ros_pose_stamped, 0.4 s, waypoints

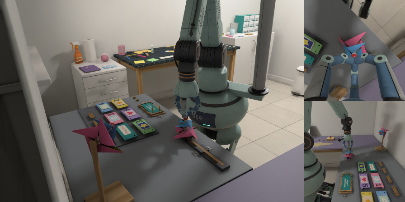R 293 66 884, 2 1 -100, 20 98 1, 0, tips 0 -6 130, 6 3 131, -5 4 131. Base. Camera 959 472 1301, -69 -60 -41, -64 77 -4
pose: {position: {x: 0.2927, y: 0.0658, z: 0.8840}, orientation: {x: 0.100, y: 0.995, z: 0.004, w: 0.007}}
gripper: {position: 0.0000}
thumb: {thumb_x: 0.0000, thumb_y: -0.0061, thumb_z: 0.1305}
index: {index_x: 0.0057, index_y: 0.0030, index_z: 0.1310}
middle: {middle_x: -0.0051, middle_y: 0.0037, middle_z: 0.1308}
base: {forward: 0.0000, left: 0.0000, turn_left: 0.000}

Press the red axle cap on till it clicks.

pose: {position: {x: 0.2927, y: 0.0657, z: 0.8820}, orientation: {x: 0.100, y: 0.995, z: 0.003, w: 0.005}}
gripper: {position: 0.0085}
thumb: {thumb_x: 0.0000, thumb_y: 0.0072, thumb_z: 0.1220}
index: {index_x: -0.0132, index_y: -0.0083, index_z: 0.1155}
middle: {middle_x: 0.0126, middle_y: -0.0074, middle_z: 0.1162}
base: {forward: -0.0002, left: 0.0000, turn_left: 0.000}
